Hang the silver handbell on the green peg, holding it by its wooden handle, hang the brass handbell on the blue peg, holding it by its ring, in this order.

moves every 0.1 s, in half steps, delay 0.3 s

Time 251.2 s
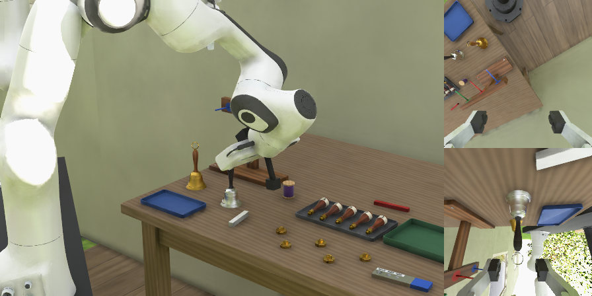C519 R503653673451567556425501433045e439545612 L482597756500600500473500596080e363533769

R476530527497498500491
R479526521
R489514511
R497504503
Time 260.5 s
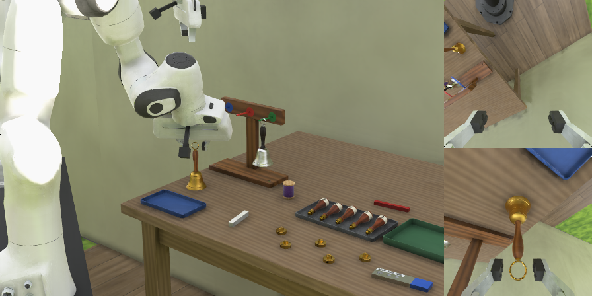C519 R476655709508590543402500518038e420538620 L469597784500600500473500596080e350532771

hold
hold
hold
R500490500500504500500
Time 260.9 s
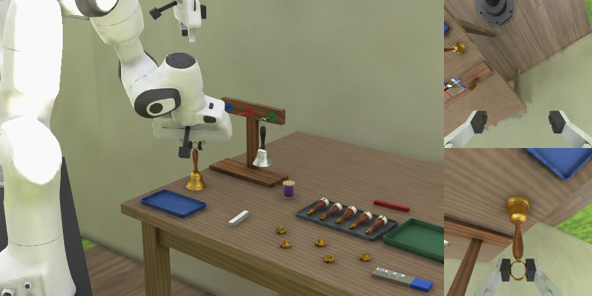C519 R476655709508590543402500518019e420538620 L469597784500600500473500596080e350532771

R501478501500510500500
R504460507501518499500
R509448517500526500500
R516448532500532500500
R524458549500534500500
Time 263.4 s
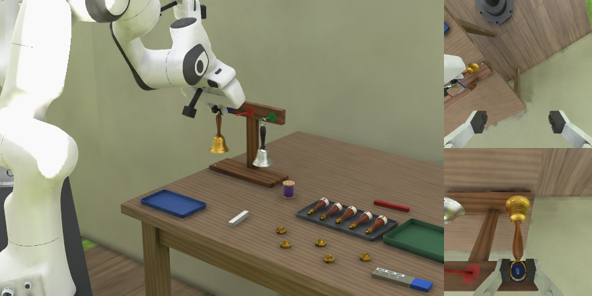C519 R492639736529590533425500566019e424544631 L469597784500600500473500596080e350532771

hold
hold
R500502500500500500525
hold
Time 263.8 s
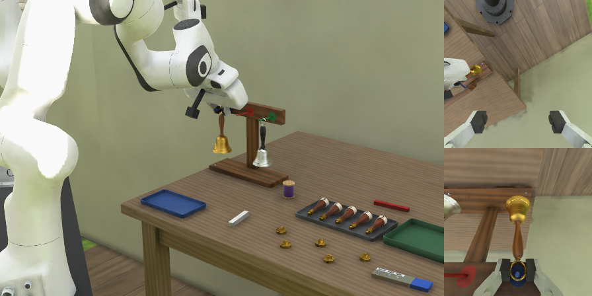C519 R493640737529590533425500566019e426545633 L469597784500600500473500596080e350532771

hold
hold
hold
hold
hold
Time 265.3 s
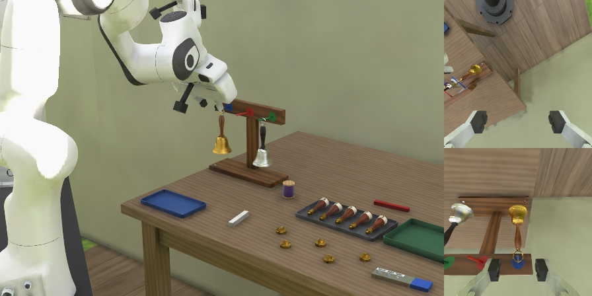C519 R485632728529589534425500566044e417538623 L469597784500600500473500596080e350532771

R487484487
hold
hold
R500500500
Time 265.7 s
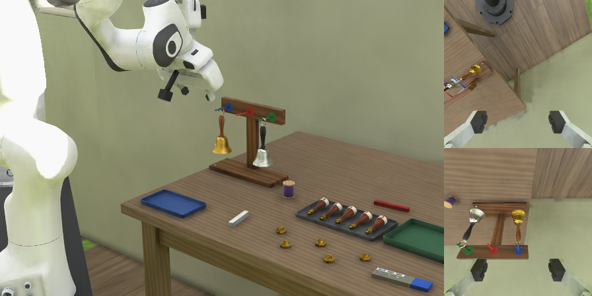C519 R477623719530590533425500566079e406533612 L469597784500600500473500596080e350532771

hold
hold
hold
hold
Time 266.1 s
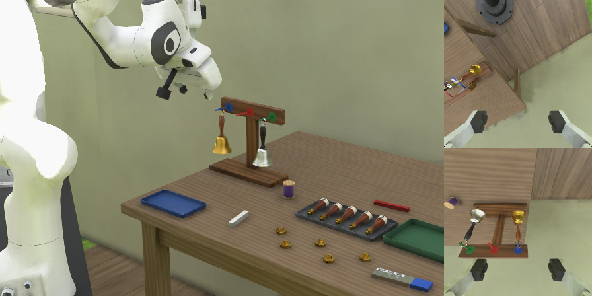C519 R477622718529590533425500566079e406533611 L469597784500600500473500596080e350532771

hold
hold
hold
hold
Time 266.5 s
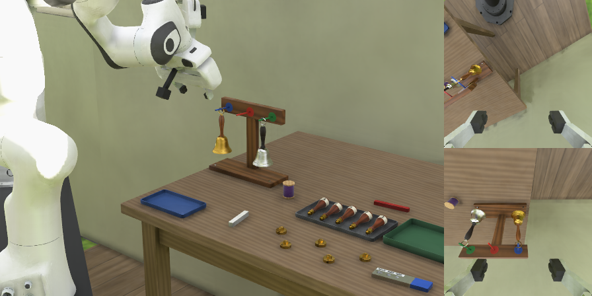C519 R477622718529590533425500566079e406533611 L469597784500600500473500596080e350532771

hold
hold
hold
hold
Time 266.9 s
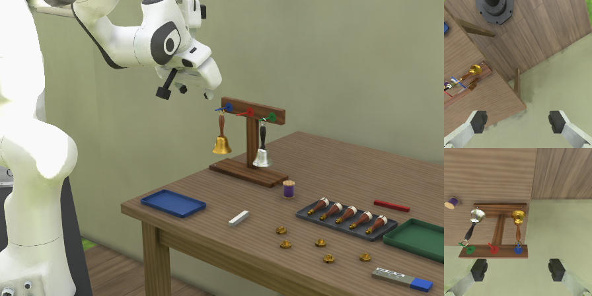C519 R477622718529590533425500566079e406533611 L469597784500600500473500596080e350532771

done
